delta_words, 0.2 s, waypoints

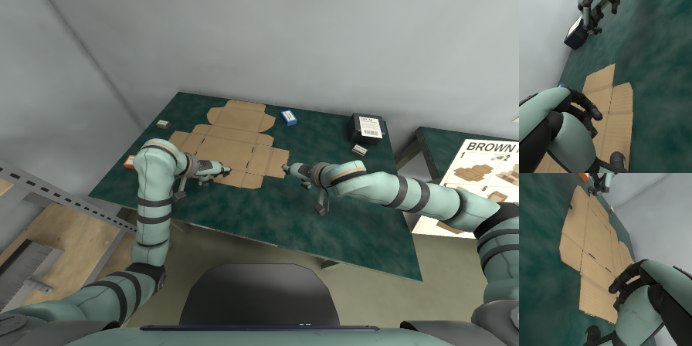R 110 475 289, 3 97 25, -75 -14 65, 30, tips 13 10 91, 13 69 91, 5 37 62. L -141 472 284, -5 100 8, -86 0 -51, 30, tips 13 -10 91, 13 -69 92, 5 -37 62. Base. Head 0 49. Camera 1346, -1 83 55, 100 1 0

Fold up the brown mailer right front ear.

R left 6 away 1 tipaway 0 close 1t500500500i500500500m500500500 L left 5 down 2 away 1 tipaway 0t500500500m500499500 B513539480
